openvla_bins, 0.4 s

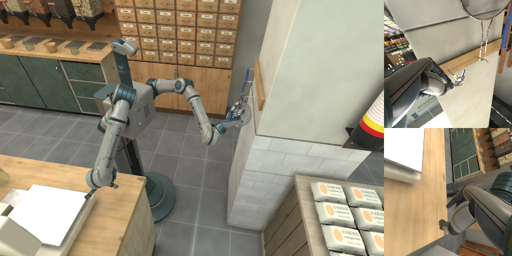R -379 265 1012, 30 59 75, -65 -46 61, 17, tips 15 22 122, 15 72 123, 6 37 87, -8 32 78, -18 32 70. L 231 -120 1037, 23 -94 -23, -96 -18 -22, 0, tips 17 -48 122, 16 -60 122, 6 -35 76, -8 -29 64, -17 -30 57. Camera 1897, 2 -73 -68

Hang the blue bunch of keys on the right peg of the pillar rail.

128 128 128 128 128 128 48 128 128 128 128 128 128 128 128 128 128 128 128 128 128 128 130 130 128 128 128 128 0 128 128 128 128 128 128 128 128 128 128 128 128 128 128 128
